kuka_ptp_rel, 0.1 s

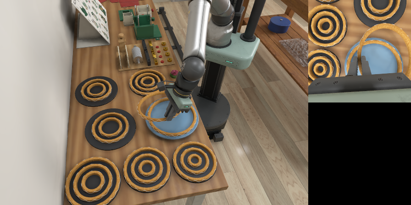R joints 8 46 26 74 -41 55 -110, 720 29 913, 26 -21 -94, -63 -77 0, 10. Torso joints 460. Camera 1236 255 1621, -58 -33 -75, -49 87 0

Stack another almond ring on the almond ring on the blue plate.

PTP_REL {A1 -1.49, A2 0.38, A3 -0.17, A4 -0.34, A5 -0.19, A6 0.33, A7 1.32}
GRIP(8.1)
